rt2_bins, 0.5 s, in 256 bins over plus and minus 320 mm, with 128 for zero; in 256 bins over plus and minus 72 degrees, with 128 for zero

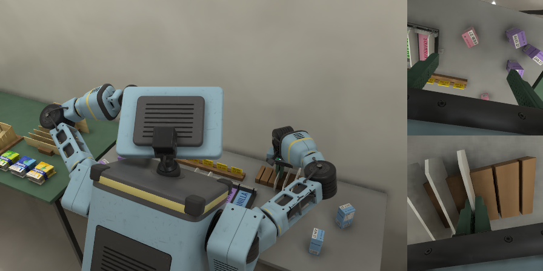R 612 -217 43, 0 0 -100, -1 100 0, 3. L 326 261 272, 0 0 -100, -1 100 0, 110. Base. Camera -495 -457 1104, 70 38 -61, 44 -90 -5

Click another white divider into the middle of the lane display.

0 119 138 144 128 128 128 255 128 128 128 128 128 128 0 128 128 128
